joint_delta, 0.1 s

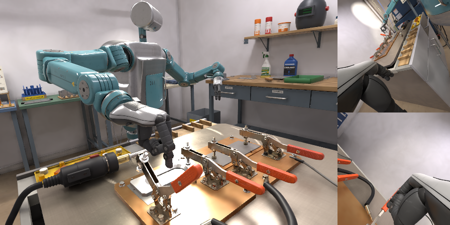R joints 122 95 -122 78 88 -17 2, 517 -684 936, 40 -12 -91, 87 -27 42, 0, tips 21 44 80, 17 47 124, 6 43 74. L joints 21 55 -3 110 98 -81 -53, 424 284 875, 4 -17 -98, -24 96 -18, 96, tips 15 12 123, 21 -106 124, 4 -106 125. Torso joints 242. Base. Camera 670 -1003 1119, -40 88 -24, 92 40 -6

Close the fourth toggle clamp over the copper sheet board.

R437405503368778533280500t500500500i500501500m500500500 L501501502502502499502500 T499 B500500500
